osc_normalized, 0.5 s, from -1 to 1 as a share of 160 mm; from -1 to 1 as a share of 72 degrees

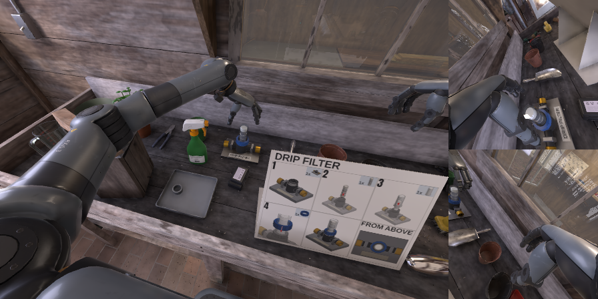R 654 -349 324, 1 0 -100, 93 37 1, 55, tips 17 11 124, 27 83 125, 6 83 125, -16 83 121. L 692 105 188, 1 0 -100, -39 92 -1, 92, tips 17 7 123, 29 -101 125, 6 -101 124, -17 -101 121. Base. Head 16 47. Camera 127 21 630, 66 19 -73, 28 -96 0

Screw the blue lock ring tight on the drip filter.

[0.000, 0.000, 0.000, 0.000, 0.000, 0.000, -0.16, 0.000, 0.000, 0.000, 0.000, 0.000, 0.000, 0.000, 0.000, 0.000, 0.000, 0.000, 0.000, -0.613, 0.102, 0.184, 0.000, 0.000, 0.000, -0.91, 0.000, 0.000, 0.000, 0.000, 0.000, 0.000, 0.000, 0.000, 0.000, 0.000, 0.000, 0.000, 0.000, 0.000, 0.001, 0.000, 0.000]
